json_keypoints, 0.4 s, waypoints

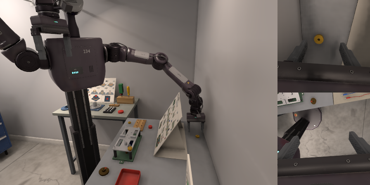R 334 -135 605, 0 0 -100, 59 -81 0, 110. L 459 583 57, 4 3 -100, -77 -64 -5, 71. Base. Camera 962 -231 622, -78 56 -30, 60 80 -5
{"right": {"points": [334.1, -135.2, 725.5, 295.7, -83.1, 605.3, 372.5, -187.9, 605.6]}, "left": {"points": [454.2, 579.2, 177.2, 424.2, 554.0, 54.9, 493.9, 612.4, 59.7]}, "base": [0.0, 0.0, 0.000]}

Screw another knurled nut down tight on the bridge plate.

{"right": {"points": [333.5, -135.4, 725.7, 295.1, -83.1, 605.6, 372.0, -187.9, 605.8]}, "left": {"points": [453.2, 579.1, 168.6, 423.6, 554.2, 46.2, 493.4, 612.6, 51.4]}, "base": [0.0, 0.1, 0.000]}
